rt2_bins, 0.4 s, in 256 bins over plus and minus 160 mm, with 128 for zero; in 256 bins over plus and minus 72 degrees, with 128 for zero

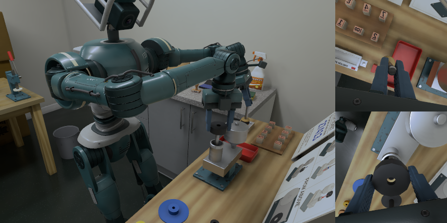R 464 36 211, 0 0 -100, 75 66 0, 55. L 462 299 206, 39 7 -92, 16 -99 -1, 11. Base. Camera 738 -570 573, -56 71 -43, 78 62 1

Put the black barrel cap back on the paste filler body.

0 128 128 105 128 128 128 151 128 128 128 128 128 128 254 128 128 128
